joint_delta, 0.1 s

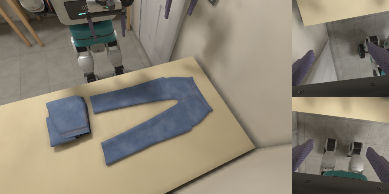R joints 130 -1 -93 75 -50 97 -103, 366 71 1027, 0 0 -100, 0 -100 0, 128. L joints 1 136 11 85 136 -103 5, 356 443 1084, 0 0 -100, 0 -100 0, 128. Torso joints 210. Base. Camera 966 1 1521, -40 23 -89, 34 94 9

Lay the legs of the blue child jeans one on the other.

R499502500501499499499500 L496502502499501501501500 B501500518
